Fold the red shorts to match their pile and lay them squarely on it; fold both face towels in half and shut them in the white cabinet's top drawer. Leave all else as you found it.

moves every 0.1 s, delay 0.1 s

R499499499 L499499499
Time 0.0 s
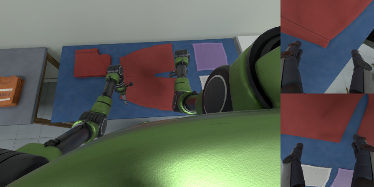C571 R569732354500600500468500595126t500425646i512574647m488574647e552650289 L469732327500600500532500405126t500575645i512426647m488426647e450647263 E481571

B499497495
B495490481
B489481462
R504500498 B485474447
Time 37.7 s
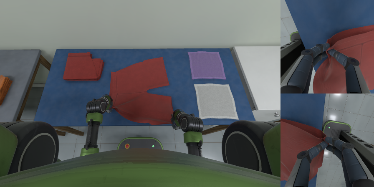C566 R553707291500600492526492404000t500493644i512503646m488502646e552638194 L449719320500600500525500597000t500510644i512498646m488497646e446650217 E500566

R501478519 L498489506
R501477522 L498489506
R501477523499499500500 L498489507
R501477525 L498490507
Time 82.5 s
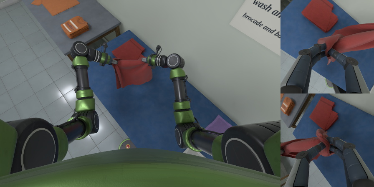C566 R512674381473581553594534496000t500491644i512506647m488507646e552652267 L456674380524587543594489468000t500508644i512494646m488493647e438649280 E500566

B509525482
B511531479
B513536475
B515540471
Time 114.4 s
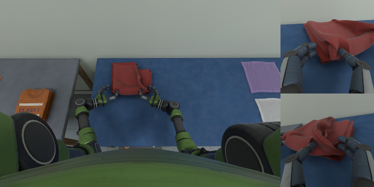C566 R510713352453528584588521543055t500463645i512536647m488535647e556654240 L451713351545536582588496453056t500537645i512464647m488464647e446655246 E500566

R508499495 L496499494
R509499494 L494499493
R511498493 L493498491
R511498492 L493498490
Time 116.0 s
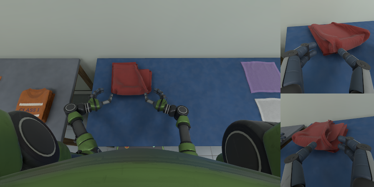C566 R518702341453528583588521543055t500463645i512536647m488535647e554652225 L444703340545537582588496453056t500537645i512464647m488464647e452654238 E500566

R501491494
hold
L500498499
hold
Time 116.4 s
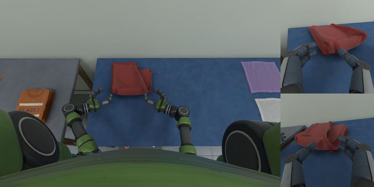C566 R519700339453528584588521543055t500463645i512536647m488535647e554651222 L444701339545536582588496453056t500537645i512464647m488464647e453654237 E500566

hold
R498498502499500500500t500508500i500492500m500492500 L500497501498500500500t500492500i500508500m500509500
R497496504497500499500t500512500i500488500m500488500 L501496503497499500500t500488500i500512500m500512500
R495494506494500499500t500512500i500488500m500488500 L501494506494499500500t500488500i500512500m500512500
R494493508492500499500t500512500i500488500m500488500 L502493508493499500500t500488500i500512500m500513500
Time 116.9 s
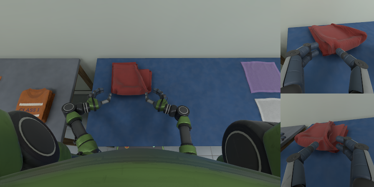C566 R518700340453530583588521543040t500471645i512528647m488528647e554651223 L444700340544538581589495454041t500529645i512472647m488472647e453654237 E500566

R492493509491500499500t500511500i500488500m500488500 L502491510491498500500t500488500i500512500m500512500
R491492511490500498500t500507498i500494499m500494499 L503491511490498500500t500493498i500506498m500506498
R490491512489501498500t500502500i500497500m500497500 L503490512489497500500t500498500i500503500m500503500
R489490513488501498500t500505499i500496499m500496499 L504490514488498500500t500496499i500504499m500505499
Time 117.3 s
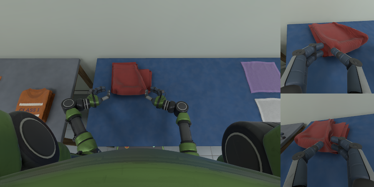C566 R515698343453539579588524540018t500482645i512517646m488517646e555652224 L444698343543546578589490456017t500518645i512483646m488483646e452654238 E500566

R488491515487501498500t500514495i500488496m500488496 L504491515487497500500t500486495i500511497m500512496
R486492517486501498500t500501500i500499500m500499500 L504492517486497500500t500499500i500501500m500501500
R485493519485501498500t500509497i500492498m500492498 L504493518486497500500t500491497i500508498m500508498
R484495520485501497500t500494503i500504502m500505502 L505494519485497500500t500506503i500496502m500495502
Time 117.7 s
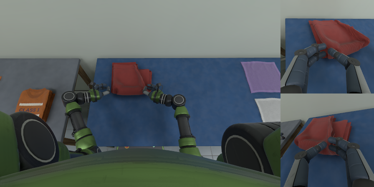C566 R511695349456553572590528535006t500489643i512512645m488511645e557653230 L446695349540559570591483462006t500512643i512488645m488489645e448654241 E500566

R483496520484501497500 L506496521485497500500
R482497521484501497500m500505502 L506497522485497500500t500506503
R481497522484501498500 L506498523485497500500i500498501m500497501
R480498523484501498500 L506499522485497500500
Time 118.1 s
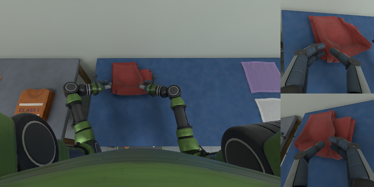C566 R505695356458566562591531528012t500485645i512514646m488514646e557654241 L447695356538570560592477468013t500515645i512486646m488486646e445655249 E500566

R480499523484501498500 L507499523485497500500
R479499523485501497500 L507499523485497500500
R480500523485501497500 L507500524485497500500
R479500524485501497500 L507500524485497500500
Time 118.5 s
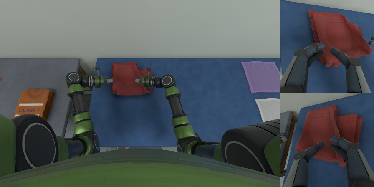C566 R499695362460576551592532523013t500485645i512514646m488515647e555655251 L449695362536578550593473475013t500516646i512485647m488486646e442654256 E500566

R480501524486501498500 L507501524486497500500
R480502523486501498500 L507502523487497500500
R481503521487501498500 L507503521488497500500
R482503520488501498500 L507502520489497500500
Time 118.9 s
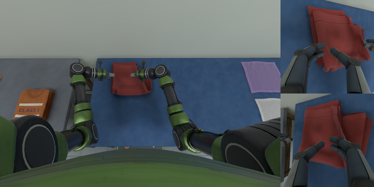C566 R492696370463585537593533515013t500485645i512514646m488515647e550652268 L452696370535586537594469484013t500516646i512485647m488486646e439652269 E500566

R484503518490501499500 L506503518490498500500
R485502516491501499500 L505503517491498500500
R487503514492500499500 L505503514492498500500
R489502511493500499500 L504502511493498500500
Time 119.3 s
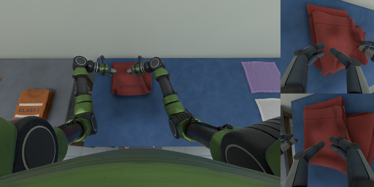C566 R487698375465589529594533511013t500485645i512514646m488515647e547649276 L453697375534589529594468489013t500516646i512485647m488486646e438650276 E500566

R493501507 L503501507
hold
hold
hold
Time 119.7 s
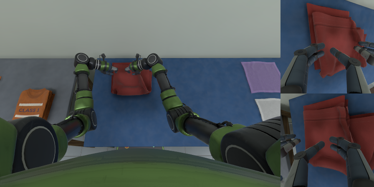C566 R485698378466591524594533510013t500485645i512514646m488515647e545647283 L454698378534591525594467492013t500516646i512485647m488486646e438648281 E500566

hold
B504501500
B513501500
B526500500
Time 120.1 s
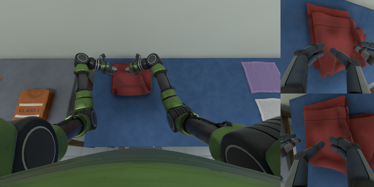C566 R485698379465591525594533510013t500485645i512514646m488515647e545647285 L454698379534591525594467491013t500516646i512485647m488486646e437648283 E500566

B536499500
B541500500
B539500500
B532500500
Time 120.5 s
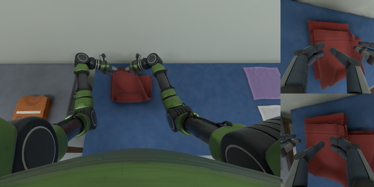C566 R485699378465591524594533510013t500485645i512514646m488515647e545646282 L454699377534591524594467492013t500516646i512485647m488486646e437647280 E500566

B519500500
hold
hold
hold
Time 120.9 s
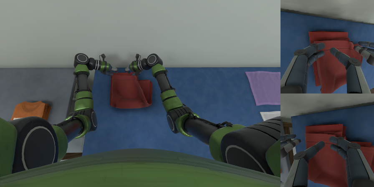C567 R485698376466591524594533510013t500485645i512514646m488515647e545647280 L454698376534591525594467492013t500516646i512485647m488486646e438648278 E500566

hold
hold
hold
hold
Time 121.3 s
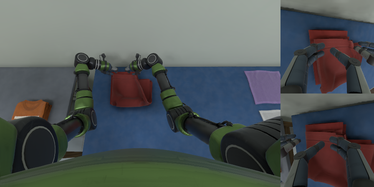C566 R485698378466591524594533510013t500485645i512514646m488515647e545647283 L454698378534591525594467492013t500516646i512485647m488486646e438648281 E500566

hold
hold
hold
hold
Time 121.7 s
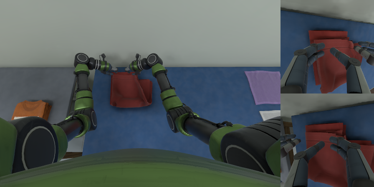C566 R485698378466591524594533510013t500485645i512514646m488515647e545647283 L454698378534591525594467492013t500516646i512485647m488486646e438648281 E500566

hold
R501503500 L501503500
R501505499 L501505499
R500509498 L501509498
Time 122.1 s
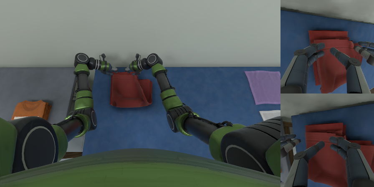C566 R485699378466591524594533510013t500485645i512514646m488515647e545647283 L454699378534591525594467492013t500516646i512485647m488486646e438648281 E500566

R500512498 L500511498
R500515498 L500515498
R501516499 L500517499
R501518499 L501518499
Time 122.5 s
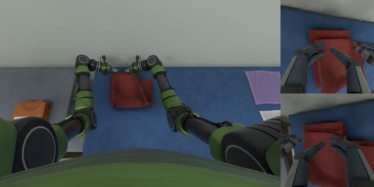C566 R485704378466591524594533510013t500485645i512514646m488515647e545646283 L454703378534591525594467492013t500516646i512485647m488486646e437648281 E500566

R500518499 L501518499
R500519499 L501518498
R500518499 L500518499
R501517498 L500517499
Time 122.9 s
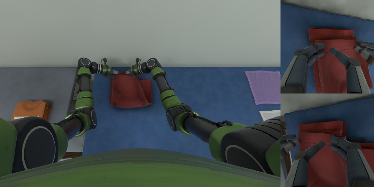C566 R485709378466591524594533510013t500485645i512514646m488515647e545646284 L454709377534591525594467492013t500516646i512485647m488486646e437647282 E500566

R501515499 L500516499
R501513499 L501513499
R501511499 L501510499
L501506499
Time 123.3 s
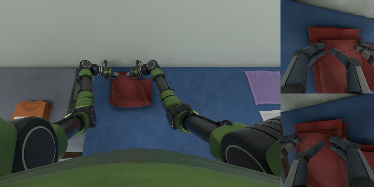C566 R485714378466591524594533510012t500485645i512514646m488513646e544645286 L454714378534591525594467492013t500516646i512485647m488487646e437647283 E500566

R500505498
R500504498499500500500m500504502 L501504498499500500500m500497502
Rm500505502 Lm500496502
Rm500506503 Lm500495503
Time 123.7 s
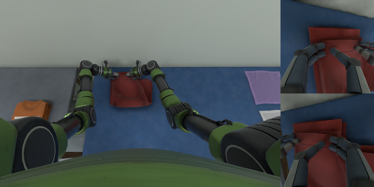C566 R485715378466591524594533510011t500485645i512514646m488511645e544645287 L454715378534591525594467492011t500516646i512486647m488489645e437646285 E500566

Rm500507503 Lm500493503
R500502498m500508503 L502502498
Ri500501501m500509504 Lm500492504
R500501499m500510504 L502501499m500491504
R500502500m500510504 L501501500m500491504
R500502502m500510504 L501502502m500490504
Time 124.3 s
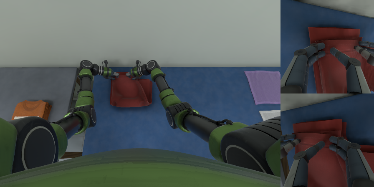C566 R485714378466591524594533510011t500485645i512515647m488512645e544645287 L454714378534591524594467492012t500516646i512486647m488488646e437646285 E500566

R500502503m500511504 L501502503
R501502504 L501502504m500490504
R501502505m500511504 L501502505m500489504
R501503505m500512504 L500502505
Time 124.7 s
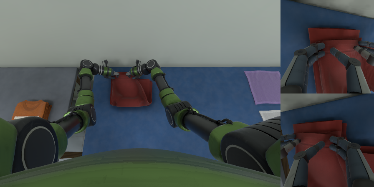C566 R485714380466591524594533509012t500485645i512515647m488512646e544644289 L454714380534591524594467492012t500516646i512486647m488488646e437646287 E500566

R501503505 L500503505m500489503
R500503505m500513504 L500503505m500488503
R500502505 L500502505
R500502505m500514504 L501502505
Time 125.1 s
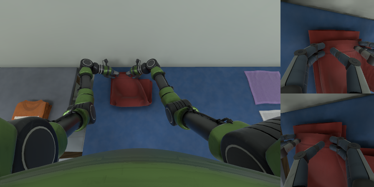C566 R484714381466591523594533509012t500485645i512515647m488513646e543643291 L454714381534591524594467492013t500516646i512486647m488487646e436645289 E500566

R501503505 L500502506m500487504
R501503504m500514504
R501503503
Lm500487504
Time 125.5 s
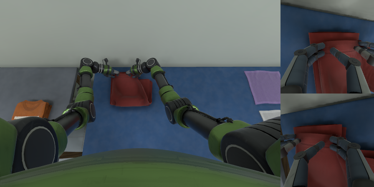C566 R485714382466591523594533509012t500485645i512515647m488513646e543642292 L454714382534591524594467492013t500516646i512486647m488486646e436644290 E500566

Rm500515504
hold
Lm500487504
Rm500516505
Lm500486504
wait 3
Rm500516504 Lm500486504
hold
Rm500517505
Lm500485504
hold
hold
R501502501m500517504 L500502501
R501501501m500518504 L500501501
R501501502 L500501502
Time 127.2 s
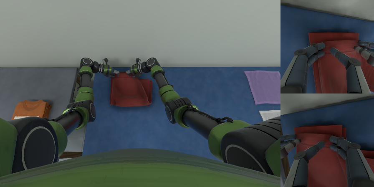C566 R484714383466591523594533509013t500485645i512515647m488515647e543642292 L454714383534591524594467492013t500516646i512486647m488486646e436644290 E500566

R501502503 L499501503
R501502504m500516504 L499501504
R501502504 L499502504m500486504
R501502505m500515504 L499502505m500487504
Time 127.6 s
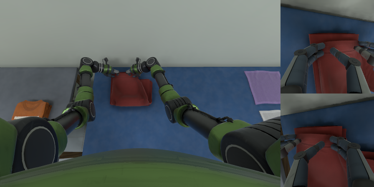C566 R484713384466591523594533509014t500485645i512515647m488517647e543642293 L454714383534591524594467492014t500516646i512486647m488484647e436643291 E500566

R501503505m500514504 L499502505
R501503505 L498502506
R501503505 L498502505m500488504
R501503505m500513503 L498502505
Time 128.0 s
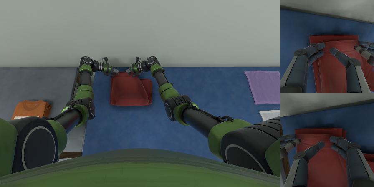C566 R484714385466591523594533509014t500485645i512515647m488517647e542641295 L453714385534591524594467492014t500516646i512486647m488484647e435642293 E500566

R502503506m500512503 L498502505
R502503506 L498502506m500488503
R501503505 L499502505
R501502503m500511503 L499502504
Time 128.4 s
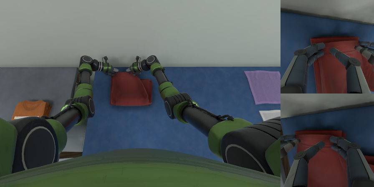C566 R484714386466591523594533509014t500485645i512515647m488516647e542639296 L453714386534591524594467492014t500516646i512486647m488484648e435641294 E500566

R501502502
Lm500490502
Lm500491502
Rm500511503
Rm500510503 Lm500492502
R501501501 L500500500
R501498500 L500497499
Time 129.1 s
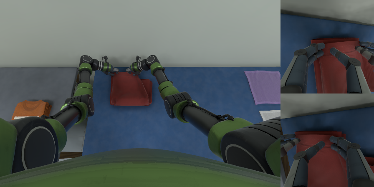C566 R485714387466591523594533509014t500485645i512515647m488516647e542639297 L453714387534591524594467492014t500516646i512486647m488483647e435641295 E500566

R501495500m500509503 L500494499m500493502
R501492500501500500500 L500491499
R501489499 L500488498m500497501
R501487497m500505501 L501486497501500500500m500499500
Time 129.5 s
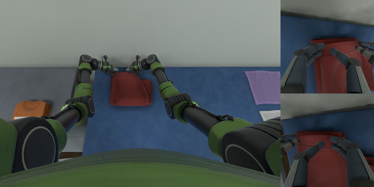C566 R485712386466591524594533509016t500485645i512515647m488521649e543640295 L453712386534591524594467492017t500516646i512486647m488478649e435641293 E500566

R501485497m500502500 L501485497m500502499
R501484497m500499500 L501484497m500506498
R501484496501500500500m500493498 L501484495m500507498
R502484492m500492497 L502484492
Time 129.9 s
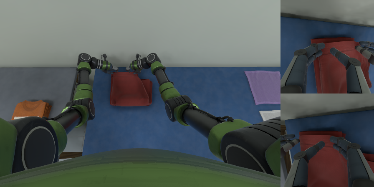C566 R485707386466591524594533510016t500485645i512515647m488522649e543641293 L453707386534591525594467492015t500516646i512486647m488482647e436643290 E500566

R503484485 L503484485
R506483474 L506483475
R509484463 L509483463
R512484453m500499500 L512483453
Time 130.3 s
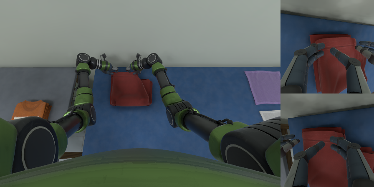C566 R486702379466591525594533510013t500485645i512515647m488515646e545646284 L454702379534591525594467492013t500516646i512486647m488485647e438647282 E500566

R513486448 L514486447
R512489446 L514489446
R511493449 L513492448
R509496453 L511496453
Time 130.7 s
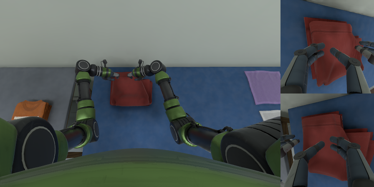C566 R490698363466591525594533510013t500485645i512515647m488515646e550652268 L458698363534591525594467492013t500516646i512486647m488485647e441653266 E500566

R508499457 L510498457
R507500461 L509499461
R506500463 L509500463
R506500465 L508500465
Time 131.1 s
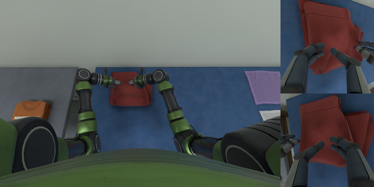C566 R492698352466591525594533510013t500485645i512515647m488515646e552654258 L461698351534591525594467492013t500516646i512486647m488485647e443654256 E500566

R505500467 L508500467
R505500470 L507500470
R504500473 L506500473
R503500476 L505500476
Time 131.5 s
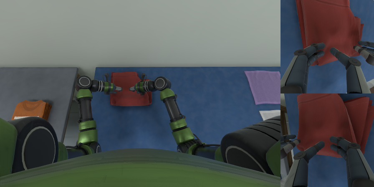C566 R494698341466591525594533510013t500485645i512515647m488515646e556655246 L463698340534591525594467492013t500516646i512486647m488485647e446655243 E500566

R502500479 L505500479
R502499482 L504500482
R502499486 L503499486
L502499491
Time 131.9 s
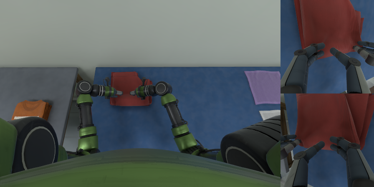C566 R494698335466591525594533510013t500485645i512515647m488515646e558654241 L465698334534591525594467492013t500516646i512486647m488485647e447654237 E500566

hold
hold
R500500499
hold
